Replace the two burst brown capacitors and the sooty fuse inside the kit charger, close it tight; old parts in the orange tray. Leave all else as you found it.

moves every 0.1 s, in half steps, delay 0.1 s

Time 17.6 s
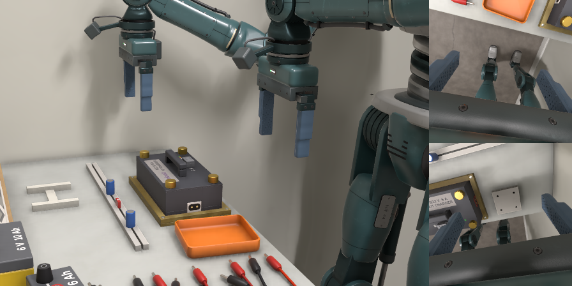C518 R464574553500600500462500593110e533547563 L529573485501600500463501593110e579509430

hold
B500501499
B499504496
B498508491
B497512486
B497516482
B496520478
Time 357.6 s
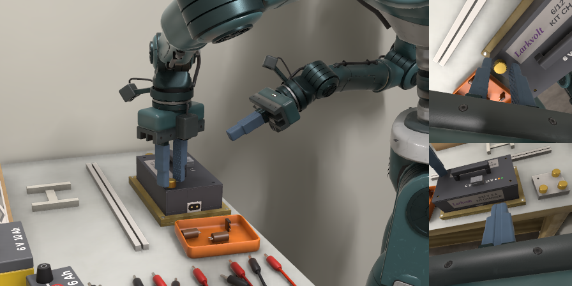C518 R510587543418547466461500592000e612563611 L484594495500600500550500587026e502513427

L500500500500390500500
L500500500501392498500
L500500500501390498500e503502497
L500500500501390498500
L500500500501390498500
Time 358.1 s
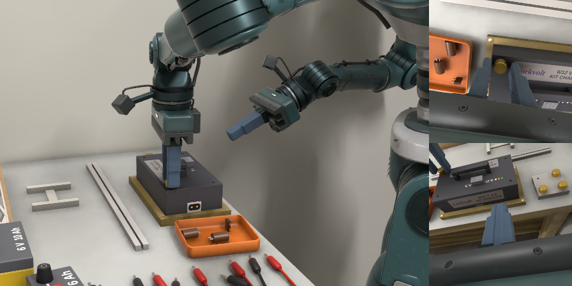C518 R510587543418547466461500592000e612563611 L484594495500600500454500589026e503515427

L498500499498390499500
L500500500498390499500
L500500500501392498500
L500500500501390498500
L500500500500390500500
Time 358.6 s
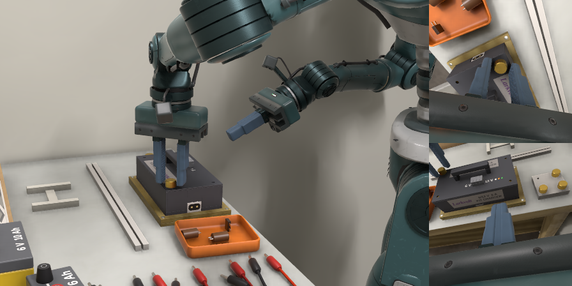C518 R510588543419547466461500592000e612563611 L484594495500600500400500510026e505518426

L500500500500390500500
L500500500500392500500e504508498
L500500500501390498500
L502500501501390498500
L500500500500390500500
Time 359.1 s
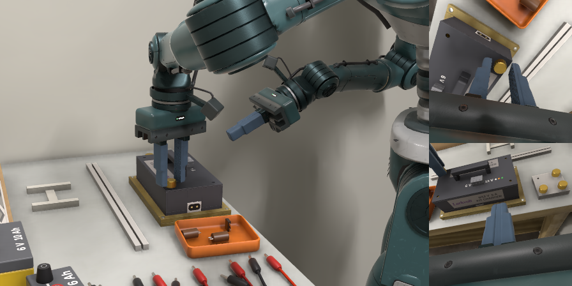C518 R510588543419547466461500592000e612563611 L484594495500600500438500422026e506521426

L500500500500390500500e503506500
L499500502501390498500
L500500500501390498500
L500500500500390497500
L500500500498390499500
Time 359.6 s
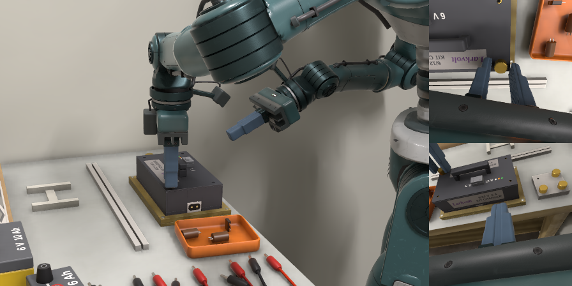C518 R510587543418547466461500592000e612563611 L484594495500600500532500405026e508524425

L500500500500392500500
L500500500500390500500
L500500500501390498500
L500500500501390498500e506508500
L501500498501398498500
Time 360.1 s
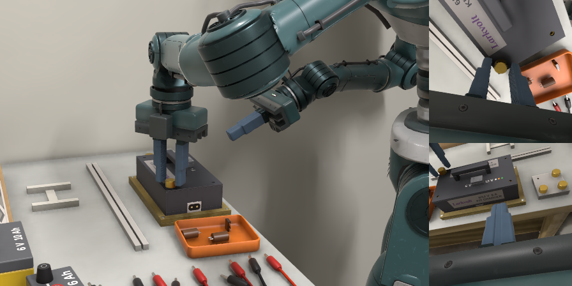C518 R510587543418547466461500592000e612563611 L484594495500600500597500476026e510528425

L500500500500436500500
L500502500500476500500
L499500502500496500500
L500500500500500500484
hold
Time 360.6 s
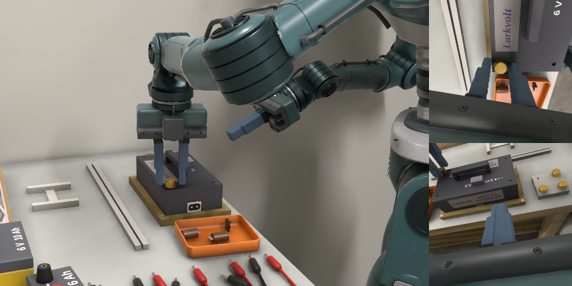C518 R510588543418547466461500592000e612563611 L484594495500600500599500515026e510529426

hold
hold
hold
hold
L500500500500544500500
L500500500500588500500
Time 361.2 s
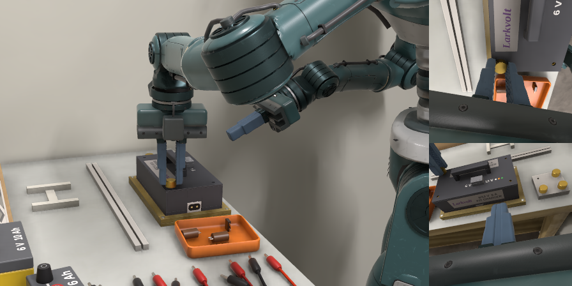C518 R510587543418547466461500592000e612563611 L484594495500600500599500511016e510528425

L500500500499608502500
L500500500499610502500
L500500500499610502500
L500500500500608503500
L500500500500608503500
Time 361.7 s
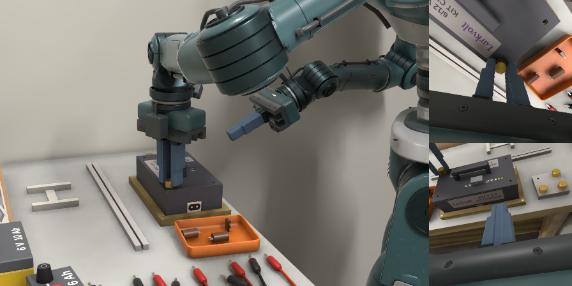C518 R510587543418547466461500592000e612563611 L484594495500600500565500424016e508525426

L500500500502610501500e490480499
L500500500502610501500
L500500500502608501500
L500500500500608503500
L500500500500610503500
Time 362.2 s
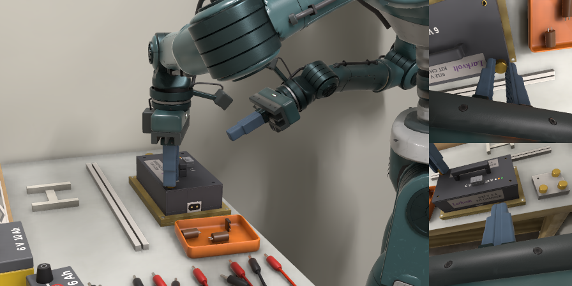C518 R510587543418547466461500592000e612563611 L484594495500600500472500404016e506522426

L500500500500610500500
L500500500500610500500
L500500500499610502500
L500500500499610502500
L500500500499610502500
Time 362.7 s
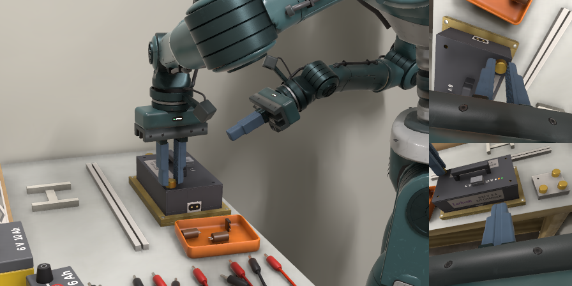C518 R510587543418547466461500592000e612563611 L484594495500600500404500471016e505519426

L500500500499610502500e493486502
L500500500500610503500
L500500500502610501500
L500500500500610503500
L500500500500610503500
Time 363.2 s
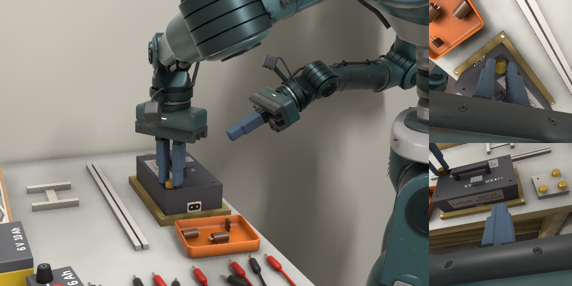C518 R510588543418547466461500592000e612563611 L484594495501600500424500565016e504516427

L500500500500610503500
L500500500500610500500e493484502
L500500500500608500500
L500500500500608500500
L500500500502610501500
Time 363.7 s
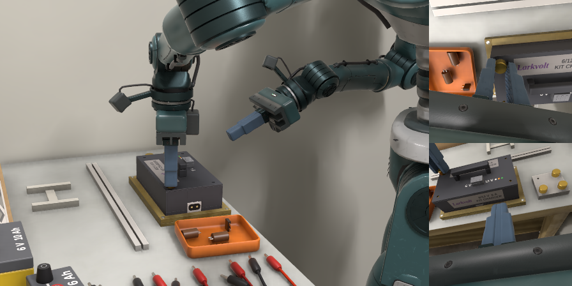C518 R510587543418547466461500592000e612563611 L484594495500600500513500599016e502513427

L500500500500610503500
L500498500500610503500
L500498500500602500500
L500498500500566500500
hold
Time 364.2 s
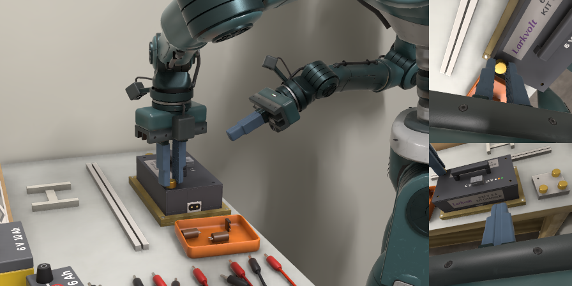C518 R510588543419547466461500592000e612563611 L484594495500600500588500548016e501511427

L500498500500504500500
hold
L500498500500500500510
hold
hold
